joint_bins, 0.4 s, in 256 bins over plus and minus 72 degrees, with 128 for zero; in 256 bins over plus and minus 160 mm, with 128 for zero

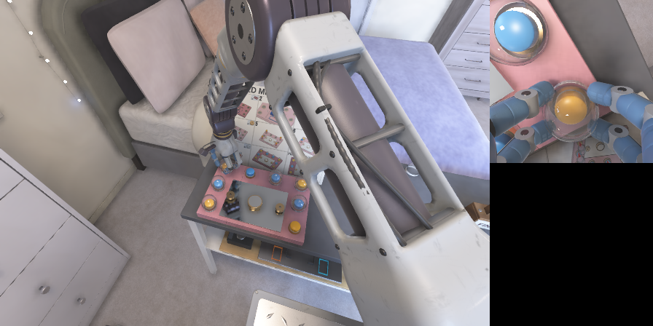R joints -41 57 86 0 36 -18, 721 419 54, 0 0 -100, 51 86 1, 28, tips 20 -22 145, 18 22 145, -18 22 145, -18 -23 145. Torso joints 485. Base. Camera 246 211 672, 62 18 -76, 28 -96 0

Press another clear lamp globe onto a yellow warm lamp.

128 125 129 128 130 128 73 127 122 129 128 134 128 128 134 128 128 122 128 128 128 128 128
